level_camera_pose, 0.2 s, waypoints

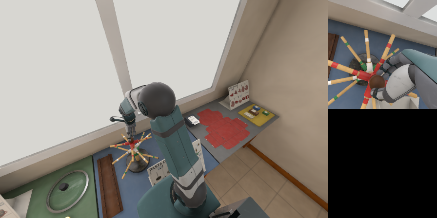R -220 633 409, -2 80 -60, 3 60 80, 29, tips 14 24 124, 24 69 125, 6 69 125. Base. Camera 966, 0 67 74, 100 0 0
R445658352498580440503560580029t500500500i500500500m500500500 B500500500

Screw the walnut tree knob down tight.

R445658352470580448540560569014t503509498i500496499m500496499
